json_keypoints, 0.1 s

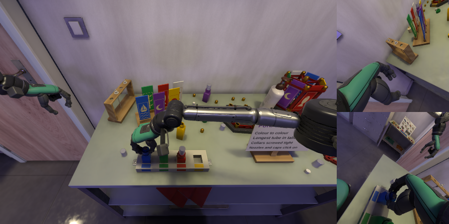R 380 87 899, 1 -1 -100, 12 99 -1, 21, tips 15 28 124, 24 63 125, 7 66 126, -10 40 60, -21 40 54. L 543 459 967, 1 0 -100, -86 50 -1, 38, tips 15 -20 125, 23 -74 125, 6 -73 125, -10 -40 66, -21 -39 60. Base. Head 0 40. Camera 114 0 1362, 72 0 -70, 0 -100 0
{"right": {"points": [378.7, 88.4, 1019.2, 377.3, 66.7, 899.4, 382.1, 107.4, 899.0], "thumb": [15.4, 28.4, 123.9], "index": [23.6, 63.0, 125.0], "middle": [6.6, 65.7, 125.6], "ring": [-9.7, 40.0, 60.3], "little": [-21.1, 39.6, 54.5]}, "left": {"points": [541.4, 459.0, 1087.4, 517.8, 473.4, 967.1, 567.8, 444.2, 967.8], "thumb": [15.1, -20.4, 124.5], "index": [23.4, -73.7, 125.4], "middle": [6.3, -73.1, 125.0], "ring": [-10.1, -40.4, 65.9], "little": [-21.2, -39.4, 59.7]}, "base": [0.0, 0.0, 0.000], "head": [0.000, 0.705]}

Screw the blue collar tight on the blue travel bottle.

{"right": {"points": [380.3, 88.8, 1018.9, 374.6, 75.7, 899.0, 386.9, 98.6, 898.8], "thumb": [16.9, 46.9, 118.0], "index": [22.7, 55.1, 123.0], "middle": [6.0, 53.1, 120.6], "ring": [-9.7, 41.0, 57.3], "little": [-21.1, 40.6, 52.5]}, "left": {"points": [541.9, 458.6, 1087.3, 518.3, 473.2, 967.0, 568.1, 444.0, 967.6], "thumb": [15.3, -20.7, 124.6], "index": [23.3, -73.6, 125.4], "middle": [6.3, -73.0, 125.7], "ring": [-10.1, -40.4, 66.0], "little": [-20.9, -39.5, 59.7]}, "base": [0.1, 0.0, 0.000]}
